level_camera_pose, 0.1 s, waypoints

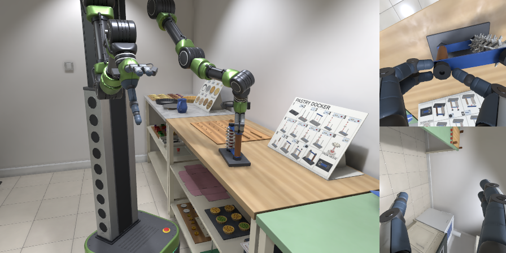R -125 108 674, 40 45 -79, 21 -89 -40, 126, tips 0 -75 146, 12 74 147, -12 74 147. L 220 330 1132, 0 100 0, 17 0 99, 29, tips 0 24 129, 12 -22 131, -12 -23 131. Base. Camera 482, 0 26 96, 100 -1 0
R469527419540545421521411460126t500500500i500500500m500500500 L555582533500600500517500599029t500500500i500500500m500500500 B500500500

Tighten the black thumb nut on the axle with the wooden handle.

R469527419540545420521411460126 L555582533500600500518500598029t500499501
